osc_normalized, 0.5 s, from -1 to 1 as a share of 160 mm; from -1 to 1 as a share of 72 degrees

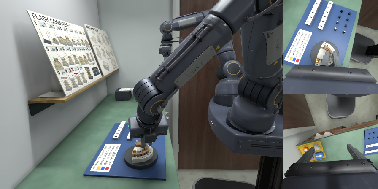R 411 -204 259, 0 0 -100, 0 100 0, 110. L 435 338 66, 18 -46 -87, -94 -35 0, 12. Camera 325 804 368, 24 -93 -27, -97 -23 -5

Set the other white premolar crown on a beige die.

[0.000, 0.000, 0.000, 0.000, 0.000, 0.000, -1.00, 0.080, -0.315, 0.124, -0.001, 0.001, -0.012, 0.74]
